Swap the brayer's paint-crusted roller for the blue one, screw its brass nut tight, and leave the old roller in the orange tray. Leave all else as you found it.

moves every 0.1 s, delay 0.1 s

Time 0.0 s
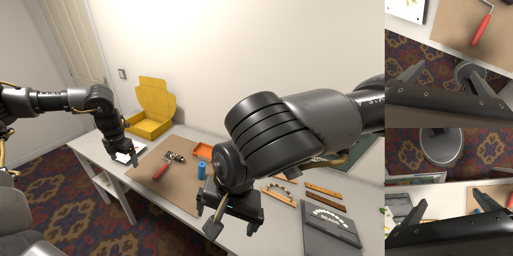C534 R522599289500600500407500537110e582514288 L429617356500600500593500464110e382532321 E521533

hold
B500500504
B502500513
B503500527
L499500500 B505500540
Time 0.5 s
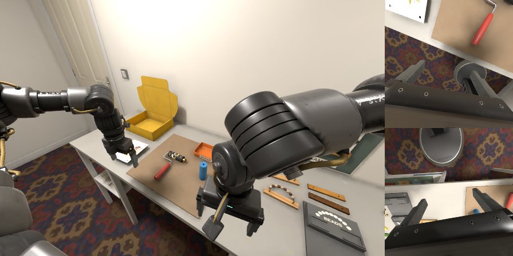C534 R522599289500600500407500537110e582514287 L429617356500600500593500464110e383532322 E521533

L498501500 B506500552
R498500500 L498500499 B507500562
L498500499 B508501570
B509501575
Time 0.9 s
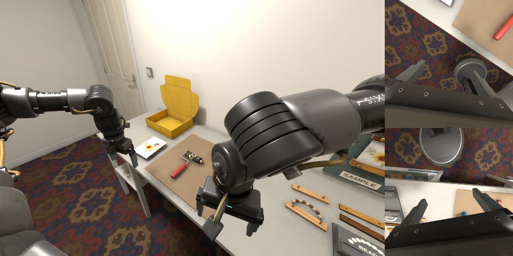C534 R522599289500600500407500537110e583514285 L429617356500600500593500464110e385532323 E521533

B509501578
B509501578
B508501575
B508501572
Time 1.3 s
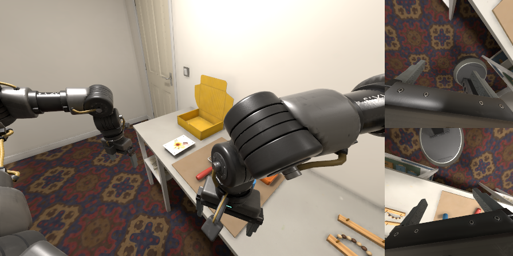C534 R522599289500600500407500537110e584514285 L429617356500600500593500464110e385533323 E521533

B507501565
B507501555
B505500544
L502499500 B504500533
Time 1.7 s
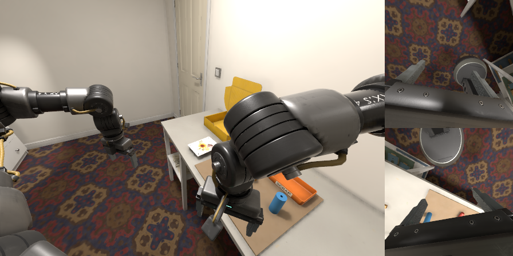C534 R522599289500600500407500537110e583515286 L429617356500600500593500464110e384533322 E521533

L502499500 B502500521
L502499500
R502500499 L502500500
hold
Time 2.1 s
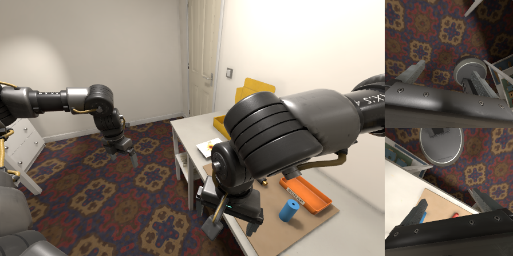C534 R522599289500600500407500537110e582514288 L429617356500600500593500464110e382533321 E521533

R501500500
hold
hold
hold
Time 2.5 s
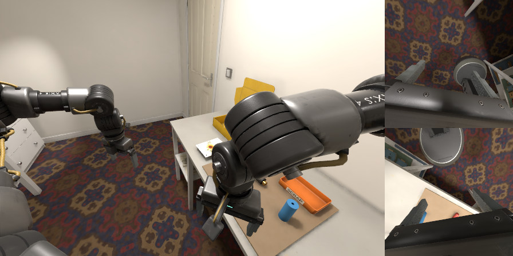C534 R522599289500600500407500537110e582515288 L429617356500600500593500464110e382532321 E521533

hold
hold
E488504
E462511
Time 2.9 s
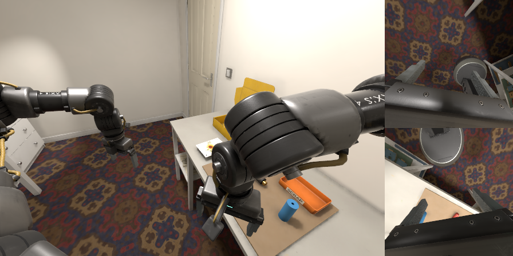C534 R522599289500600500407500536110e582515288 L429617356500600500593500464110e382532321 E521533

E428521
E399529
E386533
E393532
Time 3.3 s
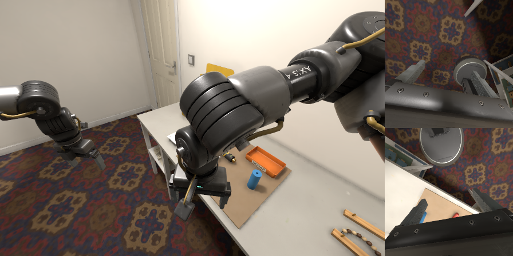C539 R503597292500600500400500508110e560512309 L394615329500600500600500492110e359530282 E504538

E420524
hold
hold
hold
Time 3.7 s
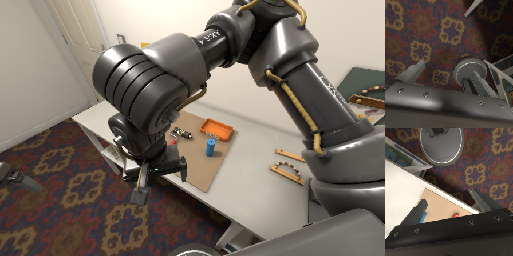C544 R481594290500600500403500475110e530510324 L366613290500600500597500525110e349528234 E485544

hold
hold
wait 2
R504500504500503500460 L508501506502501500482
R508501509500506500460e512494502 L517503513504502500500
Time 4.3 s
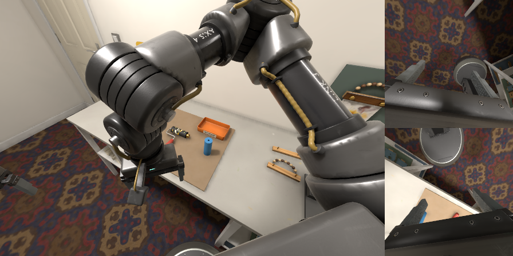C545 R480594290500600500404500474110e528510325 L365613288500600500596500526110e349528232 E484544

R514502516500510500460e520489502 L528506522506503501500
R518502521500513500465e526486502 L536507529507504501500
R521502525500516500500e529489504 L542508534509505501500
R521502527500517500500e530495507 L543508535509505501500
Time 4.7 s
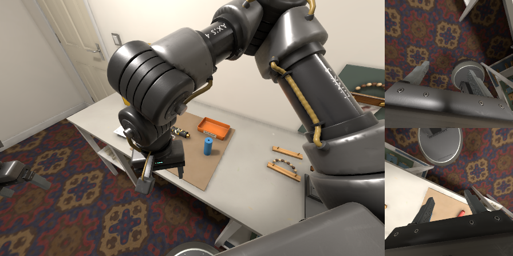C544 R485595295500600500401500486066e536507326 L375615296499600507597499523092e351527239 E484544

R522503527500517500500e530501510 L545509536510505501500e511507536
R522504526500517500500 L544509536510506501500
R522504527500518500500 L545509536510506501500
R522504527500518500500 L544508536510505501500
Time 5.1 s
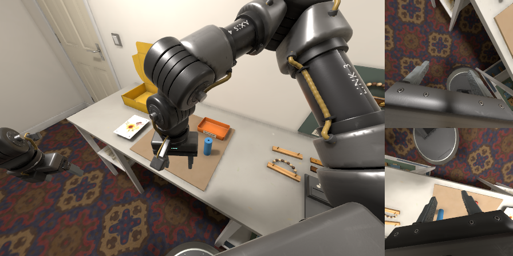C545 R494596306500600500400500510060e547506329 L393618310499598520599498515092e356529254 E484544

R522504527500517500500 L545508535510505501500
R523504527500517500486 L545508535510505502500e527504541
R522504526500517500500e527502502 L544508535510505502500e531504541
R522504526501517500500e524495498 L544508535509506502500e532506539
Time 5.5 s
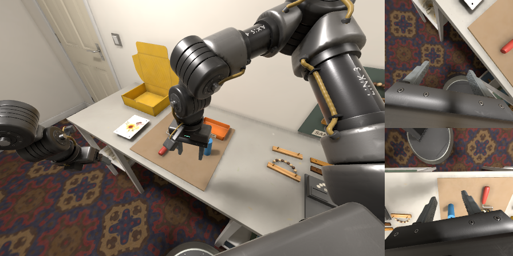C545 R503598317500600500406500534056e559510332 L411622324499594533600499508092e366531271 E484544

R521504526501518500500e523496498 L544508534506509501500e532509536
R521504527500518500500e524502500 L545509533503512500500e532510532
R522506527500517500500 L546509533501514500500e532510529
R522506527500517500500 L546509533500516500500e532512527
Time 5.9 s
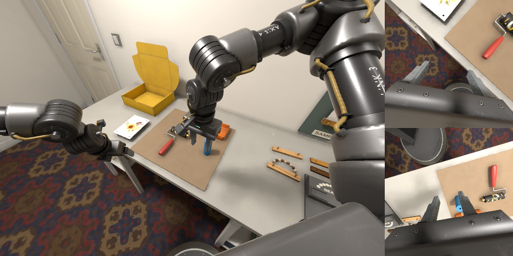C544 R511600327500600500417500556046e570509332 L429625338501591541600500496092e379534286 E484544

R522506526500517500500 L546509533500516500500e533511525
R522505526500518500500 L546509532500516500500e535511524
R522506526501518499500 L545509532500516500500e536512522
R521506526501517499500 L545508532501515499500e536513520
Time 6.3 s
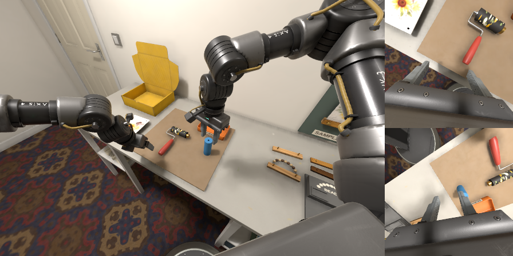C545 R520602338499600499433500574046e579513332 L448629351510591539597500474092e393538296 E484544

R519506524500515500500 L542509530501514499500e535512517
R517505521500514500500 L539507528501513499500e534512515
R514504516500511500500 L530506521501511500500e528509511
R509503510501507500500 L520503514501507500500e520505507
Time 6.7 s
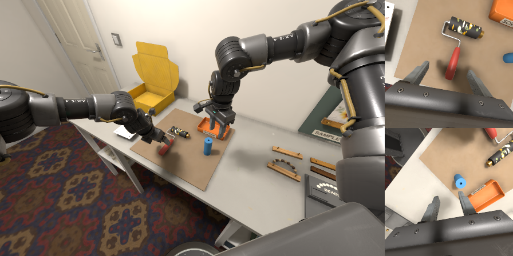C545 R528604348500600500451500587046e585516333 L465633363519591537589500455092e408543303 E484544

R504501505 L509501507
R500500501500501500500 L502500502501501500500
R499499500
hold
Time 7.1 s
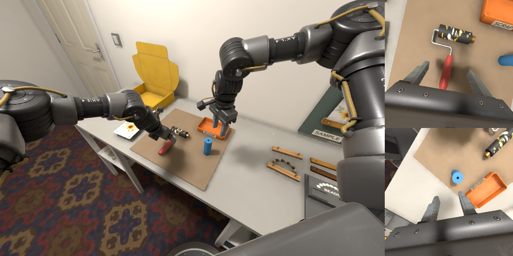C545 R531605351500600500457500590046e587517333 L471634367521591536586500450092e413544305 E484544

L500500500
hold
hold
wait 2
R500500500500523500500e498496499 L503506504500500499466
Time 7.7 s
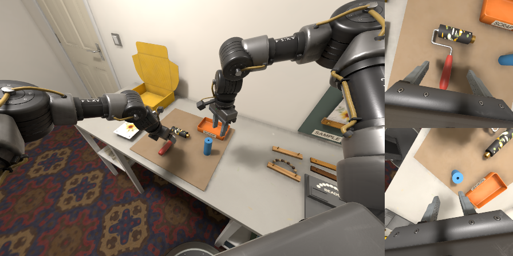C545 R531605351500600500457500590046e587517333 L471634367521591537586501449092e413544305 E484544

R500500500500547500500e498494498 L506513508
R500500500500559500500 L507520510
R500500500500560500500 L507522511
R500500500500560500500 L506524511
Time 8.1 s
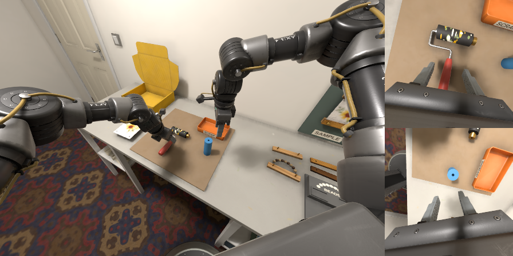C545 R531605351500600500516500599046e586516332 L473639370522591536586500449061e416548306 E484544

R500500500500559500500e498495498 L506523510
R500500500500554500500 L505520508
R500499499500546499500 L503515506
R500499499500528500500 L502508504
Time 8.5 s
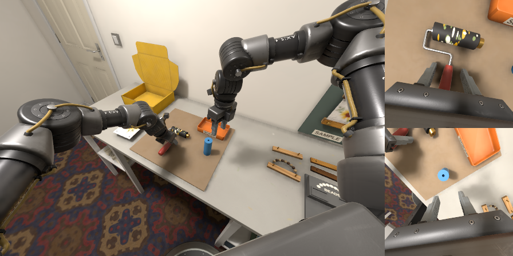C545 R531605351500600500581500558046e586516332 L475648374522591536586500449058e422556308 E484544

R500500500500512500500
L500500500
L499499500500500500460
L499499500500500500460
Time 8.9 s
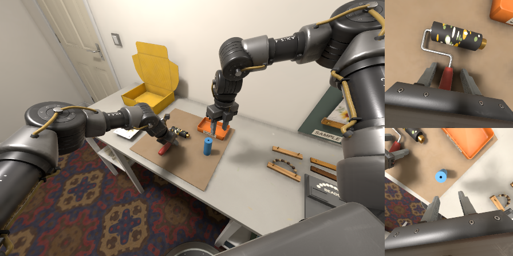C545 R531605351500600500590500543046e586517333 L475650374522591536586500449058e423558308 E484544

L500499500500500500460
L500500500500500500460
L500500500500500500460
hold
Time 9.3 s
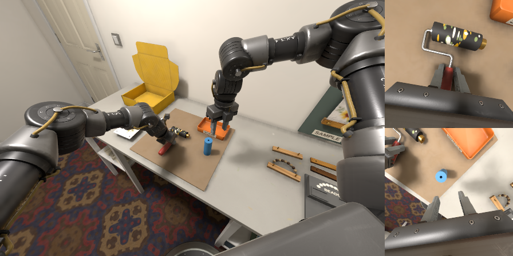C545 R531605351500600500590500543046e586517333 L475650374522591536586500449022e423558308 E484544

hold
hold
hold
R500500500500523500500e500499500 L501498499499499497500
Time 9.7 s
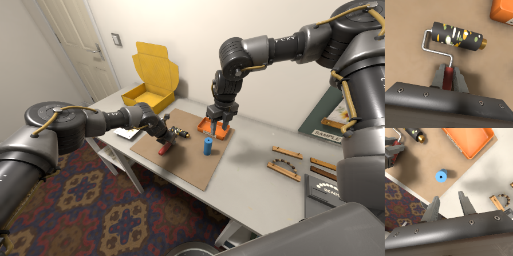C545 R531605351500600500590500543046e586517333 L475650374522591536586500449022e423558308 E484544

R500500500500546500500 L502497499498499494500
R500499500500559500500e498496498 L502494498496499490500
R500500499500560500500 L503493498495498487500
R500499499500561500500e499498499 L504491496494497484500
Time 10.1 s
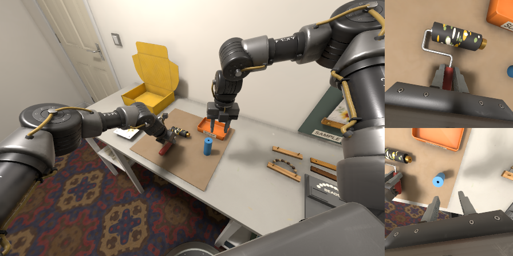C545 R531605351500600500599500484046e586517332 L476648374529590533587490451022e421559307 E484544

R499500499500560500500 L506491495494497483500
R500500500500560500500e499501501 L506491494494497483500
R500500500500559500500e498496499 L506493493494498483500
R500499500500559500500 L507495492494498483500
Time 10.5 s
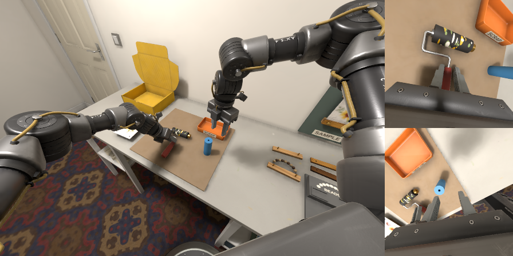C545 R531605351500600500554500416046e587517333 L478645372548583527583466457024e413563305 E484544

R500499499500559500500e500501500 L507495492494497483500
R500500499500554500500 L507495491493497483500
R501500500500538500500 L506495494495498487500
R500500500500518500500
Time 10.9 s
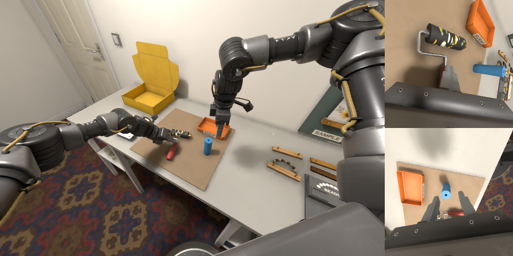C545 R531605350500600500480500402046e586517333 L481643369566572522574444464000e406569302 E484544

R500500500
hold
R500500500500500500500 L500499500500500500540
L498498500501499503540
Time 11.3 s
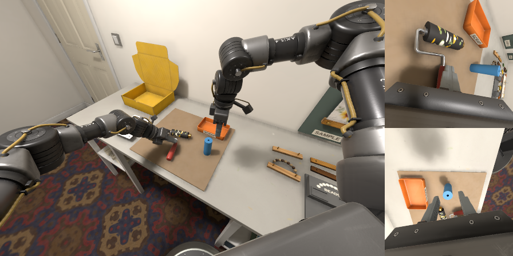C545 R531605351500600500472500404046e587517333 L481642368567571522573441464000e404571301 E484544

L496496499502499506540
L494493499504498511540
L493491498505497515540
L493489498505497518540
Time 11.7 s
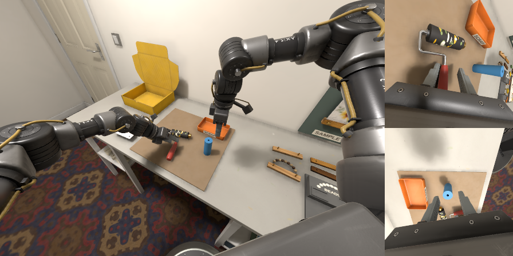C545 R531605351500600500472500404046e587517333 L480640368559576526579451464051e404568301 E484544

L495490497505497519534
L497490496505497519500
L500491495505497519500
L502492495504497518500e529474509
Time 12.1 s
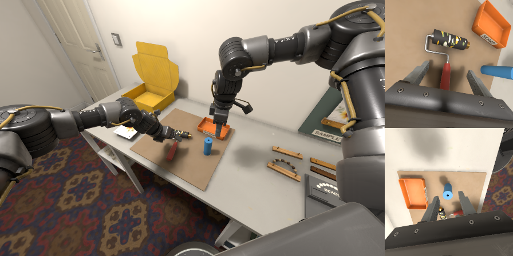C545 R531605351500600500472500404046e587517333 L478637367537586534590475465092e407557304 E484544

L504492495504497517500
L504494496503498514500
L503496497502499510500
L501498498
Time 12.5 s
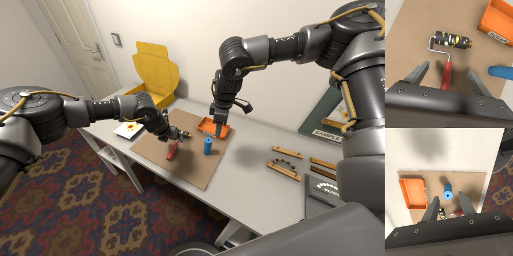C545 R531605351500600500472500404046e586517333 L479633365516590540594497467092e418548307 E484544

hold
hold
hold
hold
hold
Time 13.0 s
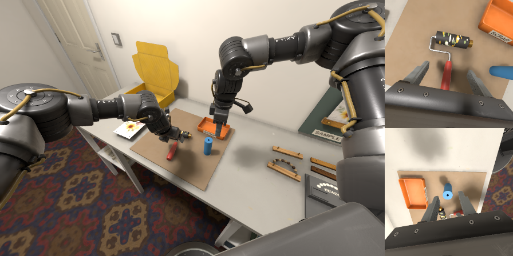C545 R531605351500600500472500404046e587517333 L479633365514590540595500468092e421547307 E484544

hold
L500504497500497500466
L501509494500494500500
L502517497500495500500
L502522503500497501500
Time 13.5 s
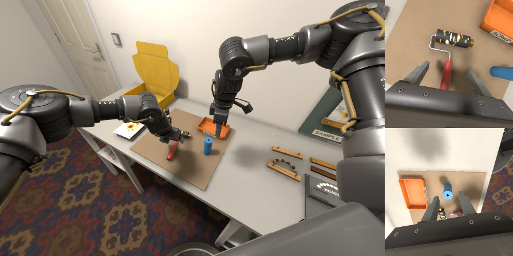C545 R531605351500600500472500404046e587517333 L480635364513590541596500471092e422548307 E484544

L503525508
L504525510500500500500
L502522510
L502518508
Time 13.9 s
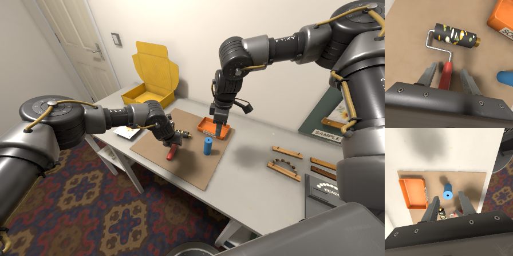C545 R531605351500600500472500404046e587517333 L481644366511591541597500474058e426556308 E484544

L501510505
hold
L500500500
L500499499500500500460
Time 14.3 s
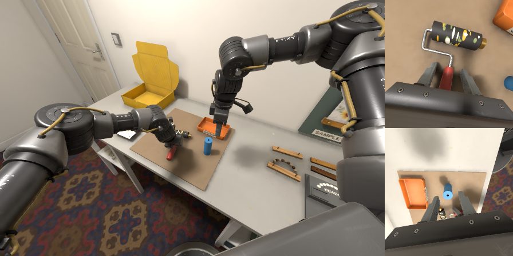C545 R531605351500600500472500404046e587517333 L481649369511591541596500474058e428560308 E484544

L500499500500500500460
L500500500500500500460
hold
L500500499500500500460
L500499500500500500471
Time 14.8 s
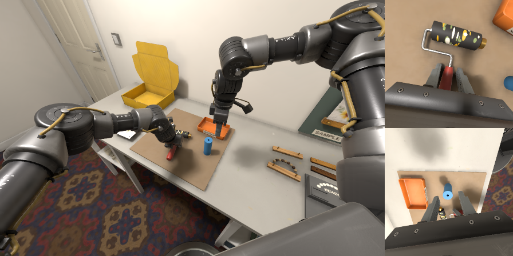C545 R531605351500600500472500404046e587517333 L481649369511591541596500474030e428560308 E484544

hold
hold
hold
hold
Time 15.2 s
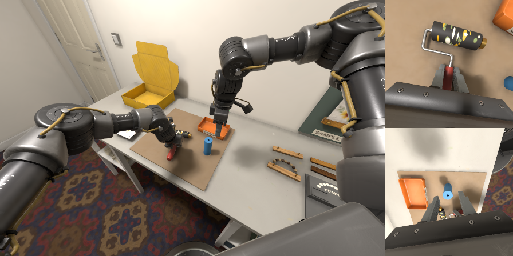C545 R531605351500600500472500404046e587517333 L481649369511591541596500474022e428560308 E484544

hold
hold
L500499499
Le500496500
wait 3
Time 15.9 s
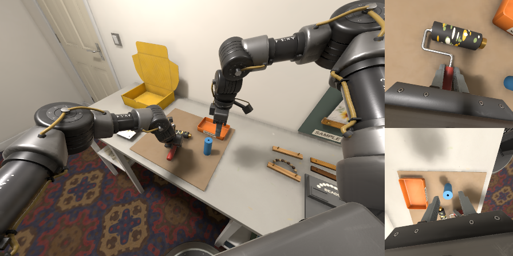C545 R531605351500600500472500404046e587517333 L481649368511591541596500474022e428559308 E484544

hold
R497499501500502500500 L501497500499500497500
R495499503500504500500e493496500 L501495499498500493500
R491499506500506500500e488492499 L502492499498500488500
R488499508500508500500e486492500 L501491498497499484500
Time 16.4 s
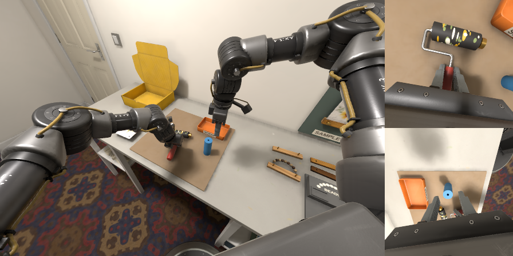C545 R530605351500600500469500405046e585517333 L481649368515591539596496474022e426559308 E484544

R485499510500510500500 L503489497496499482500
R484498512500512500500 L504489497496500481500
R483499513500513500500 L506489497496500481500
R483499513500513500500 L506491496496499481500
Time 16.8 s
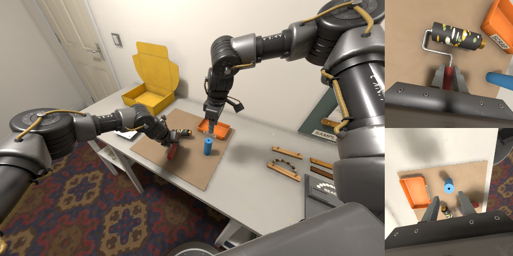C545 R525605355500600500457500410046e579515334 L483645367535587534593472475022e415562306 E484544

R482499513500513500500 L506491496496499481500
R482498513501513500500 L506493495496500481500
R482499513501513500500 L506492495496500481500
R483500513500513500500 L506492495496499481500e483518490
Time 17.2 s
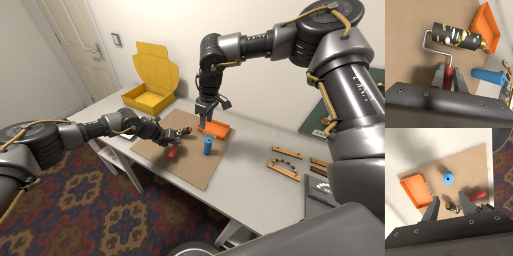C545 R518604361500600500441500419046e571517335 L485642366556577529583448478022e405569302 E484544

R483501512500513500500 L506492495496499481500
R483502512500513500500 L507491495496500480500
R483502512501513500500 L507491495496500480500
R484503512501513500500 L506491495496499481500
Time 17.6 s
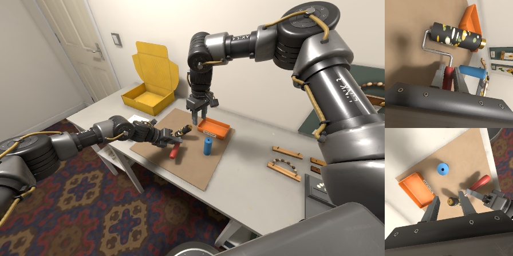C545 R510604366500600500427500432046e562519337 L488639364575561525566426483022e399577298 E484544

R484504512500513501500 L507492494496499481500
R484506512500513501500 L506492495496500481500
R484506512500512500500 L505493496496500481500
R484507512501512500500 L505493496495500481500
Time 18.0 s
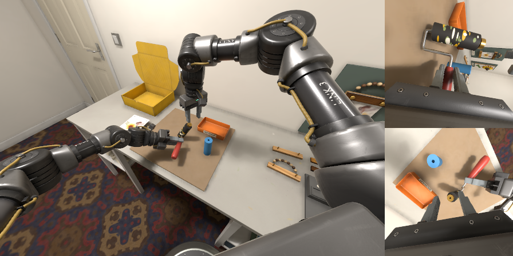C545 R504606371500600500416500446046e554522337 L490636362588541522544411489022e397587293 E484544

R484508512501513500500e477509499 L505495496495499481500
R486508510500512500500e478508498 L504496497496499481500
R488508509500510500500 L503498497497499482500
R490507507500508500500 L502499498497500484500
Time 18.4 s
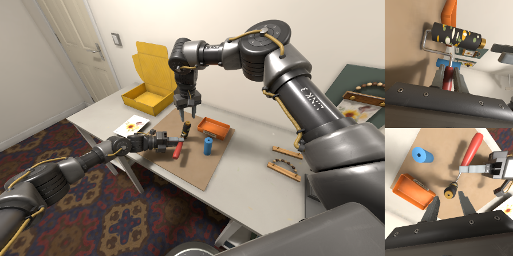C545 R498610376500600500408500462046e544526337 L492634361596518521519402496022e399597289 E484544

R493505505500506500500 L501500499497500488500
R495503503501504500500 L501500500498500491500
R498501502501503500500
hold
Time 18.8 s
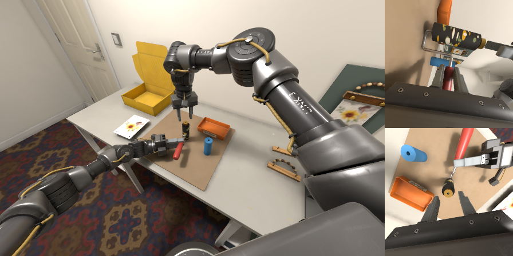C545 R495612378500600500404500470046e539530336 L493634360598501521501400500022e403605286 E484544

hold
hold
R500500500
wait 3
R501508500500500500492
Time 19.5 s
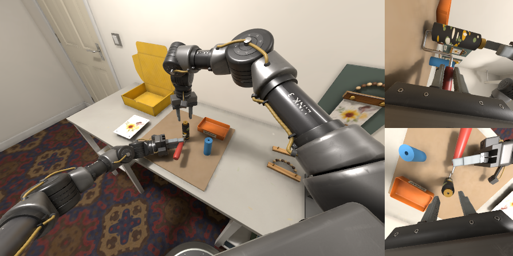C545 R494612379500600500404500472046e538530337 L493634360598500521500400500022e404605286 E484544

R501516500
R501520500
R501518500
R501511500
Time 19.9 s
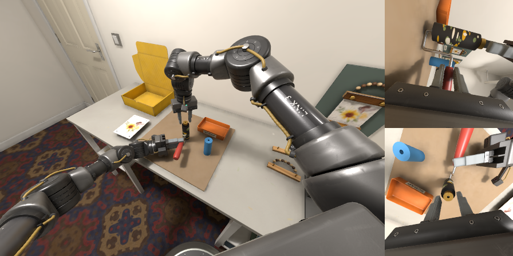C545 R495618379500600500404500472038e538533337 L493634360598500521500400500022e404605286 E484544

hold
hold
R500499500500500501472
hold
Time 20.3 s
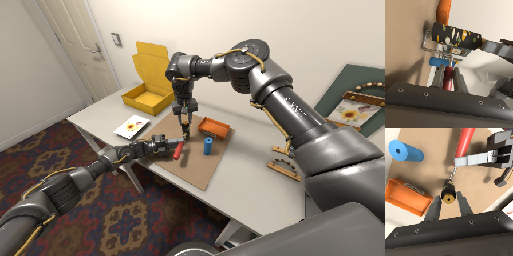C545 R495620379500600500404500472038e539535338 L493634360598500521500400500022e404605286 E484544

hold
hold
hold
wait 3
R500500500500479500500
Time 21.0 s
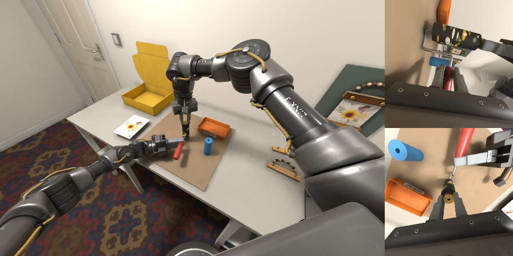C545 R495620379499600500404500472023e539535338 L493634360598500521500400500022e404605286 E484544

R500500500500458500500
R500500499500445499500e496486495
R501499499500442499500e496489496
R501499499500440499500e498495498
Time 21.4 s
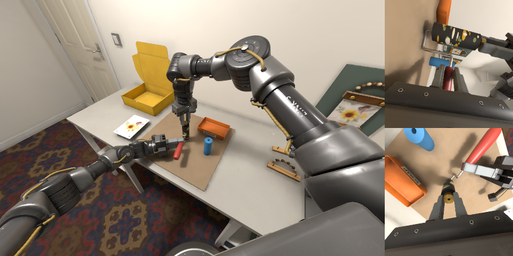C545 R495620379499600500426499432023e539532337 L493634360598500521500400500022e404605286 E484544

R500500500500440500500e500500500
R501500500500440500500e500500500
R501499500500440500500
R500499500501440500500e500499500
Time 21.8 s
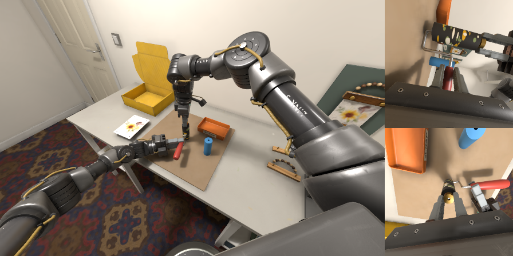C545 R495620379500600500501500400023e538531337 L493634360598500521500400500022e404605286 E484544

R500499500501441500500e501502501
R500500500500440500500e500501500
R501500500500440500500e498498499
R501499500501440500500e500499500
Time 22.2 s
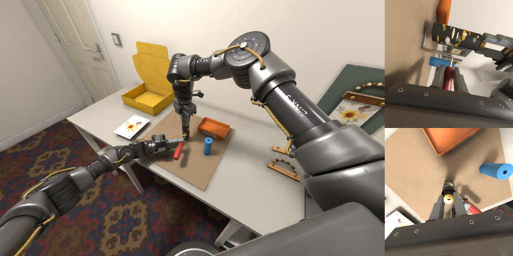C545 R495620379500600500575500433023e538531337 L493634360598500521500400500022e404605286 E484544

R500499500501440500500e501502501
R500499501500440500500
R500499500500441500500e499498499
R500499500501440500500e500500500
